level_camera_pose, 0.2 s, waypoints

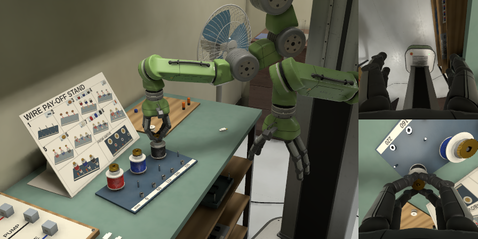R -96 651 1173, 0 100 1, -95 1 -30, 0, tips 20 -5 145, 18 8 145, -18 6 146, -18 -6 145. L 255 577 872, 0 100 0, -74 0 67, 126, tips 18 74 147, 18 -74 147, -18 -74 147, -18 74 147. Base. Camera 748, -1 45 89, 100 3 0
R476663543500600501405501470000t500500500i500500500m500500500r500500500 L564644468500600500426500567126t500500500i500500500m500500500r500500500 B500500500

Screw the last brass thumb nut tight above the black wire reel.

R476663543501600501401501516000t499509496i500486493m500485492r500514493
